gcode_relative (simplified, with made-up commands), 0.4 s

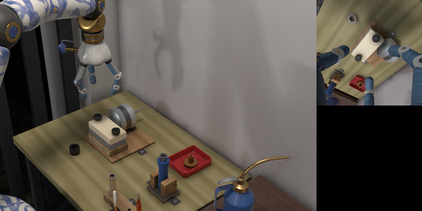R 514 242 196, 0 0 -100, 97 26 0, 77, tips 0 -47 147, 40 23 147, -40 23 147. Base. Camera -40 -891 950, 47 70 -55, 83 -56 0

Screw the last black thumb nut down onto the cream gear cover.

G91 G1 X-2.0 Y-6.9 Z15.4 A0.0 B0.0 C0.0 S81.3
